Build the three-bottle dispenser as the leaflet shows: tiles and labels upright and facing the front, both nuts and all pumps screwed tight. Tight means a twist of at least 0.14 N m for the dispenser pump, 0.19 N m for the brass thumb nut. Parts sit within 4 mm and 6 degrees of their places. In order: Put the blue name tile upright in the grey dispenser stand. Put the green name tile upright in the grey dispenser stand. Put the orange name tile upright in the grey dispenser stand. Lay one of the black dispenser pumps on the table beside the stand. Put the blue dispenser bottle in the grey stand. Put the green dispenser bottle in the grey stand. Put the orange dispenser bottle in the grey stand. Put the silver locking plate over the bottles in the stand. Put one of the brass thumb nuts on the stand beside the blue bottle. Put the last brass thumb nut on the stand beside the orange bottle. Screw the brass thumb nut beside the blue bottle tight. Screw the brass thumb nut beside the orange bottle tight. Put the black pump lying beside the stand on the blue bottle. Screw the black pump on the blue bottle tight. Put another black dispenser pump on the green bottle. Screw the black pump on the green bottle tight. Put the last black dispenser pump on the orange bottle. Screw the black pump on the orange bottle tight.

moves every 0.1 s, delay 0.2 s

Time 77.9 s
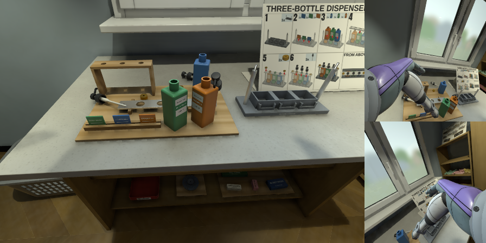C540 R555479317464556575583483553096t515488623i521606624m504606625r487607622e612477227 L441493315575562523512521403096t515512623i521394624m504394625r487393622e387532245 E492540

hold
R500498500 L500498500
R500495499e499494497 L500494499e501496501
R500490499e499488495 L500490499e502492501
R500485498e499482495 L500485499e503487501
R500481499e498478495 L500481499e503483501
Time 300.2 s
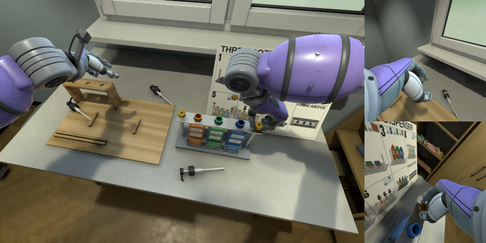C554 R562603324501600500599499488017t514530624i524562625m506561625r490543556e597533291 L449582358546578542568500426034t515478625i524429625m507429625r490460566e391551265 E503554

R500499500500497500500t500499500i500502500m500502500e499492501
R500497500500493500500t500498500i500502500m500502500e502492499
R500492500500484501500t500498500i500503500m500503500
R500490499500472501500t500495500i500505500m500506500r500499503
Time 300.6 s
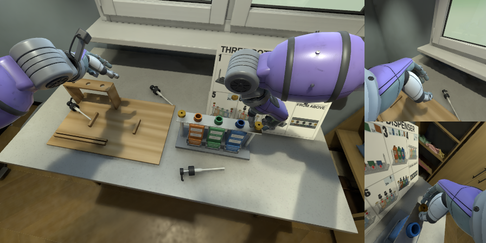C554 R562603324501600500600499492021t515527624i524564625m506563625r490543556e596531292 L449582358546578542568500426034t515478625i524429625m507429625r490460566e391552265 E503554

R501493499500458501500t500497500r500498506e519486485
R500497500500448501500i500503500r500497507
R500498500500444500500r500499506
R500499500500443500500r500500504
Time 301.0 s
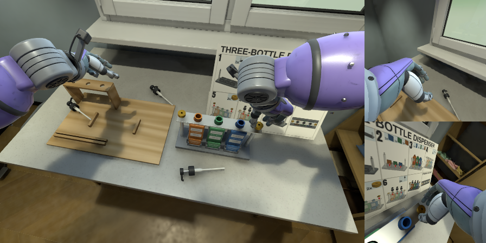C554 R563600324500600500592500540031t514524624i524569625m506569625r490541560e602526288 L449582358546578542568500426034t515478625i524429625m507429625r490460566e391552265 E503554

R500500499500443501500t501500500m501501500r500500503
R500500499500444501500
R501500500500443501500
R501500501500447501500
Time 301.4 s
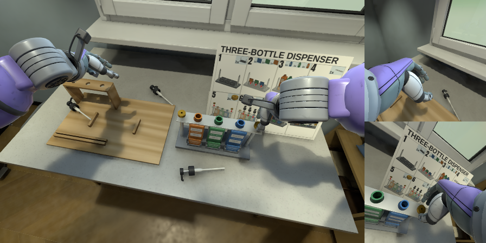C554 R562600324501600499532501595032t515523624i524570626m506570625r490540565e616523273 L449582358546578542568500426034t515478625i524429625m507429625r490460566e391552265 E503554

R501500501500455502500e510489478
R501500501500462502500
R501499501500466502500
R501499501500469501500
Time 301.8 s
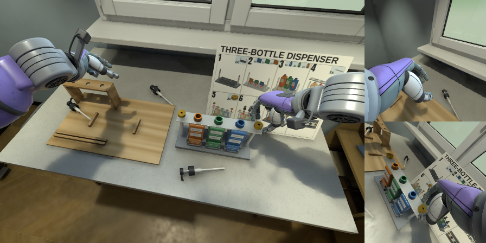C554 R562600324501600499461502592032t515523624i524570626m507571625r490540566e624522258 L449582358546578542568500426034t515478625i524429625m507429625r490460566e391551265 E503554

R501499502501473500500e497497505
R501500502501474500500e500509502
R501501500500472500500e500518503
R500500500500465501500e497523509
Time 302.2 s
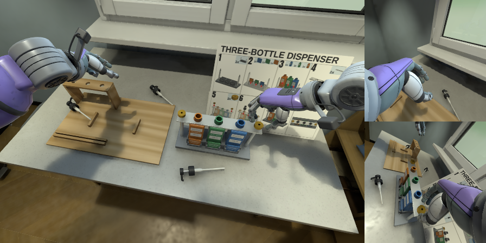C554 R563600324501600500426501567032t515523624i524570626m507571625r490540566e624517259 L449582357546578542568500426034t515478625i524429625m507429625r490460566e391551265 E503554

R499500500500460501500e493523516
R499500500500454501500
R499499500500448500500
R499500500500445500500
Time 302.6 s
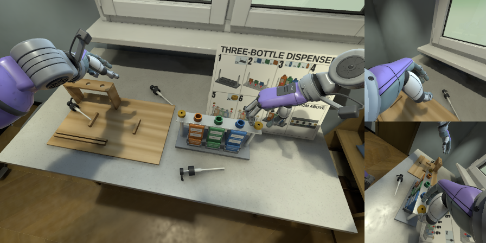C554 R563600324500600500402500521032t515523624i524570626m507571625r490540566e623526262 L449582358546578542568500426034t515478625i524429625m507429625r490460566e391552265 E503554

R499500500500443500500e469504542
R500500501500442500500
R501500501500444499500e465499536
R500501500500444499500e464494533
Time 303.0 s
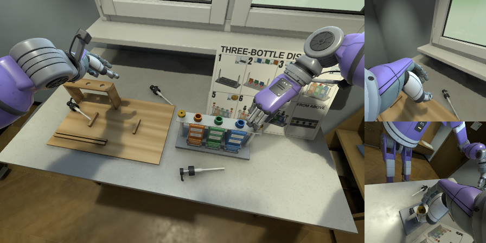C554 R562600324499600500417499444032t515523624i524570626m507571625r490540566e613530277 L449582358546578542568500426034t515478625i524429625m507429625r490460566e391552265 E503554

R501500501500444499500
R501500500501442498500e471492522
R501500500501444498500
R501501501501449498500e483492511
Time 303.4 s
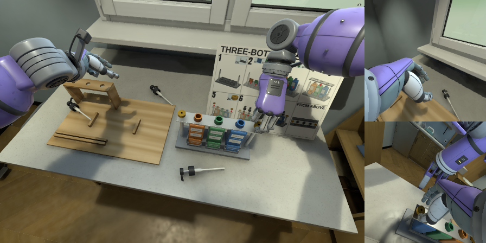C554 R562600324498600499485499401032t515523624i524570626m507571625r490540566e599529290 L449582358546578542568500426034t515478625i524429625m507429625r490460566e391552265 E503554

R501505501501459499500
R501508501501473499500
R501508500500487499500
R501506500
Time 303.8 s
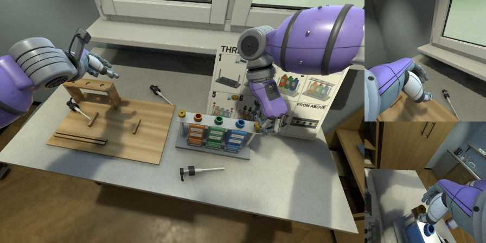C554 R562601324499600500550500413032t515523624i524570626m507571625r490540566e592527295 L449582358546578542568500426034t515478625i524429625m507429625r490460566e391552265 E503554

hold
hold
hold
Rt500504500i500494500m500495500
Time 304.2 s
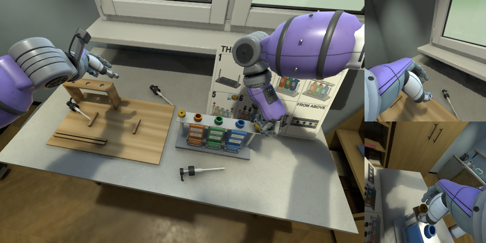C554 R563603324500600499555499417032t515523624i524570626m507571625r490540566e591528295 L449582358546578542568500426034t515478625i524429625m507429625r490460566e391551265 E503554

hold
Rt500504500i500494500m500495500
Rt500503500i500494500m500495500
Rt500498500i500494500m500495500
Rt500498500i500499500m500495500
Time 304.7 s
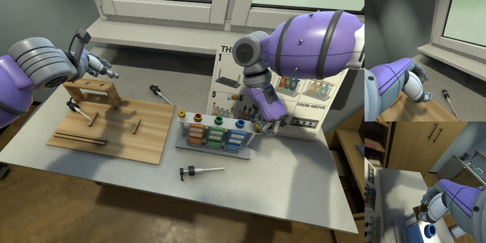C554 R563603324500600499555499417023t515527624i524564626m507565625r490540566e591527295 L449582358546578542568500426034t515478625i524429625m507429625r490460566e391551265 E503554

R500500500500507500500m500495500
R500500501500519500500t500504500i499496499m500499500e501501499
R500500501500533500500t501509498i499493498m499497498r500500498
R500500501501545500500t501512497i499492498m499496497r500500497
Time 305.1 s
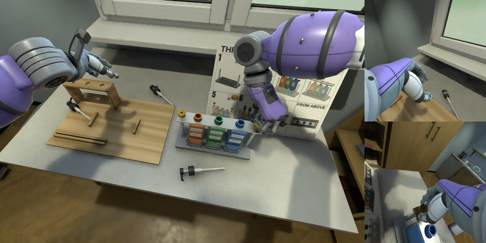C554 R563603324500600499549499413021t515525624i524562626m507561626r490540566e591528295 L449582358546578542568500426034t515478625i524429625m507429625r490460566e391552265 E503554

R500501500500553501500t502509498m499494497r500500497e519507488
R500500500500555501500t502510498r500500497
R500500500500556500500t502512497i498492497m500494497r500500497e529502478
R500500500500557500500t503513497i498491497m500493497r500500497
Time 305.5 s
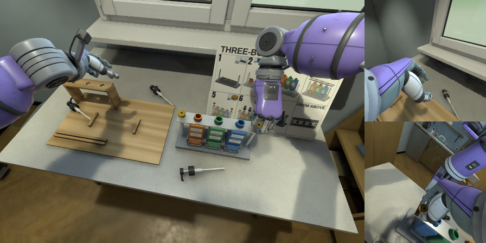C554 R563603324500600500483500401018t514527624i524560626m506561625r490540563e596530292 L449582358546578542568500426034t515478625i524429625m507429625r490460566e391552265 E503554

R501500501500556501500r500500497e535499467
R501500500501557501500r500501497
R501500500501555501500e533495460
R501500500501556501500
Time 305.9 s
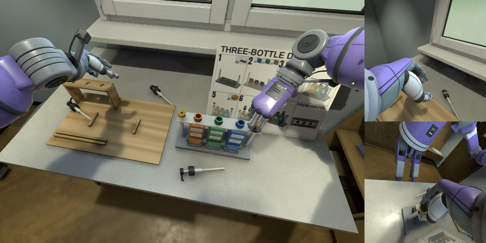C554 R562603324500600500416500446018t514528624i524560626m506561625r490540559e609531281 L449582358546578542568500426034t515478625i524429625m507429625r490460566e391551265 E503554

R502500500500553501500r500501499
R502500499500545500500e516491471
R502501499501540500500
R501501499501537500500i498490497r500501499
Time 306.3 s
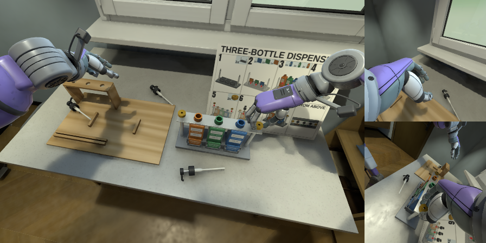C554 R562603324500600500402500521018t514528624i524561626m506562625r490542557e621529265 L449582358546578542568500426034t515478625i524429625m507429625r490460566e391551265 E503554

R501501498501533500500
R501501498500531500500e506506486
R500501498500530500500
R501501498500532500500
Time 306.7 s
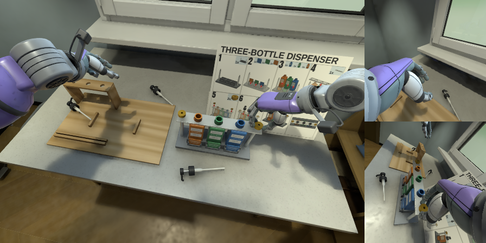C554 R562604324500600501426499567018t515529624i525561626m506562625r490543556e625525258 L449582358546578542568500426034t515478625i524429625m507429625r490460566e391552265 E503554

R501501498500534499500
R501501498500536499500
R500501499501543499500
R500501499501551499500
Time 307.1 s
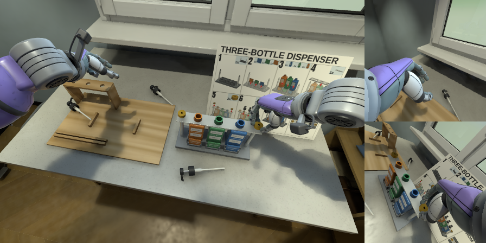C554 R563604324500600500466500594018t514529624i525561626m506562625r490543556e626529255 L449582358546578542568500426034t515478625i524429625m507429625r490460566e391552265 E503554

R500501499500556499500
R500501499500557499500i497489496e471513546
R500501499500557499500
R500500499500556499500m500494498
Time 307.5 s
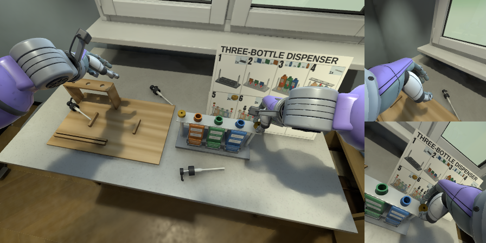C554 R563604325499600501539500592018t515528624i525561626m506561625r490543556e621535265 L449582358546578542568500426034t515478625i524429625m507429625r490460566e391552265 E503554

R499500498499557499500e464512537
R499501498498555499500e465497535
R499500499499546498500e471486528
R499500499499537498500e477482521
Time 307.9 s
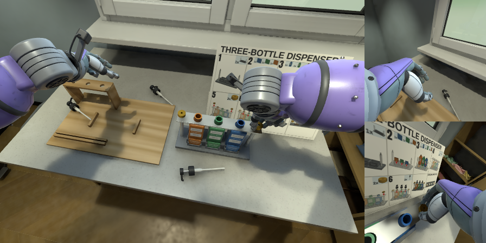C554 R563604324499600501594500534018t515528624i524560626m506561625r490543556e607540282 L449582358546578542568500426034t515478625i524429625m507429625r490460566e391552265 E503554

R499500499499522499500
R499500499499509500500
hold
hold
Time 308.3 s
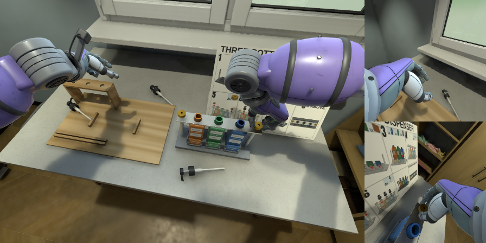C554 R563604324501600500599499489018t515528624i524560626m506560625r490543556e598535290 L449582358546578542568500426034t515478625i524429625m507429625r490460566e391552265 E503554

R499500500500498500500t502511497i499491497m500496498e499494501
R499500500500497500500t501505499i499496499m500498499e499491502
R499500500500497500500t500499500i500501500m500501500e499491502
R499499500500496500500m500501500e500492501
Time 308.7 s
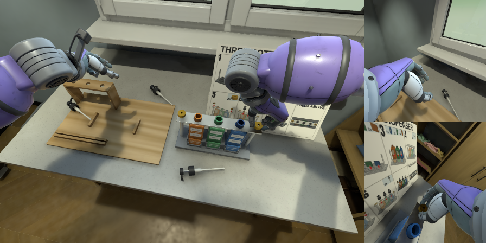C554 R563604324501600500599499489018t515528624i524561626m506561625r490543556e597534291 L449582358546578542568500426034t515478625i524429625m507429625r490460566e391552265 E503554

R499495500500487500500t500498500i500501500m500502500e504490498
R499491500500477500500t500497500i499501500m500502500e511488493
R500491500500462501500t500495500i499504499m500505500e517486487
R500494500500451501500i499508499m500507500r500498505e524486480
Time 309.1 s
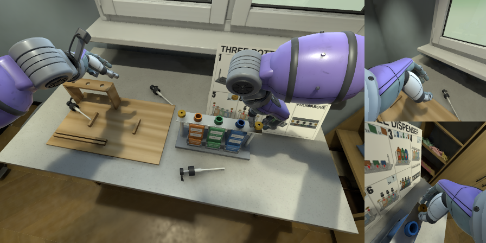C554 R562602324501600500600499503022t516526624i524564626m506563625r490543556e597530291 L449582358546578542568500426034t515478625i524429625m507429625r490460566e391551265 E503554

R500498499500446500500t500499500i500507499r500499505e532492472
R500499500500443500500i500503500r500499505
R500500500500444500500r500499505
R500499500501445501500r500499505e533495454
